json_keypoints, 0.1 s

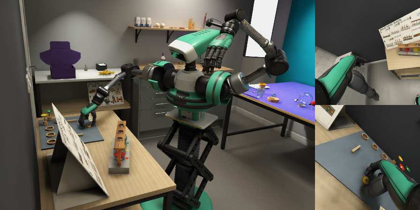R 447 -431 25, -1 -1 -100, 96 -27 -1, 36, tips 15 22 124, 23 72 125, 7 73 126, -10 40 66, -21 39 59. L 370 304 485, 0 0 -100, -100 0 0, 96, tips 15 12 123, 21 -106 124, 4 -106 125, -13 -107 122, -28 -104 102. Base. Camera 1292 763 656, -74 -59 -32, -63 77 5
{"right": {"points": [448.5, -430.5, 144.6, 420.6, -423.8, 24.8, 474.1, -439.1, 24.4], "thumb": [15.2, 21.9, 124.3], "index": [23.5, 72.4, 125.3], "middle": [6.5, 72.5, 125.6], "ring": [-10.0, 40.2, 66.4], "little": [-21.3, 38.7, 59.5]}, "left": {"points": [369.9, 304.1, 605.4, 312.0, 303.9, 485.4, 428.0, 303.8, 485.5], "thumb": [15.0, 12.0, 123.1], "index": [21.1, -105.7, 124.2], "middle": [4.0, -106.2, 125.3], "ring": [-12.6, -106.9, 121.5], "little": [-28.2, -104.4, 102.2]}, "base": [0.0, 0.0, 0.000]}

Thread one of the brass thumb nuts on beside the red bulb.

{"right": {"points": [448.4, -430.7, 145.1, 422.5, -424.6, 25.2, 472.2, -438.8, 24.9], "thumb": [15.2, 24.8, 124.3], "index": [23.5, 69.4, 125.3], "middle": [6.5, 68.5, 125.6], "ring": [-9.8, 40.3, 66.1], "little": [-21.1, 38.8, 59.5]}, "left": {"points": [369.8, 303.9, 605.5, 312.0, 303.7, 485.4, 428.0, 303.6, 485.5]}}
